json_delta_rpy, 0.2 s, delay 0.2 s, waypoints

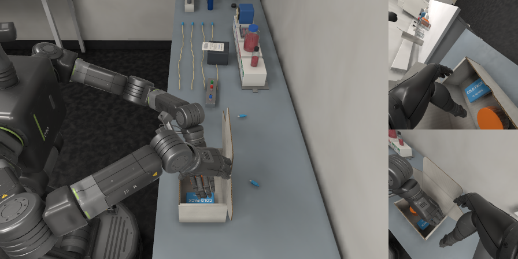R 565 -202 306, -11 21 -97, 94 35 -3, 96, tips 15 -12 123, 21 106 124, 4 106 126, -13 107 122, -27 102 104. L 563 -114 138, 26 2 -97, -1 100 1, 96, tips 15 12 123, 21 -106 124, 4 -106 126, -12 -107 122, -28 -105 102. Base. Camera 547 -732 1018, -1 69 -72, 100 1 0

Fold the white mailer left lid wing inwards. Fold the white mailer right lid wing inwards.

{"right": {"position": {"x": 10.4, "y": -29.9, "z": -20.0}, "rotation": {"roll": 6.0, "pitch": -2.8, "yaw": -6.6}, "grip": 0.85, "thumb": {"thumb_x": -0.1, "thumb_y": 14.6, "thumb_z": 1.2}, "index": {"index_x": 0.0, "index_y": -12.1, "index_z": 1.2}, "middle": {"middle_x": 0.0, "middle_y": -9.7, "middle_z": -0.6}, "ring": {"ring_x": 0.0, "ring_y": -9.6, "ring_z": 0.0}, "little": {"little_x": 0.2, "little_y": -8.7, "little_z": 4.4}}, "left": {"position": {"x": -0.5, "y": 40.0, "z": 20.0}, "rotation": {"roll": -4.7, "pitch": 2.4, "yaw": 7.5}, "grip": 0.85, "thumb": {"thumb_x": 0.0, "thumb_y": -14.4, "thumb_z": 1.6}, "index": {"index_x": 0.0, "index_y": 12.1, "index_z": 1.2}, "middle": {"middle_x": 0.0, "middle_y": 8.5, "middle_z": -0.5}, "ring": {"ring_x": 0.0, "ring_y": 9.6, "ring_z": 0.0}, "little": {"little_x": 0.1, "little_y": 6.8, "little_z": 3.6}}, "base": {"forward": -0.1, "left": -0.6, "turn_left": 0.0}}
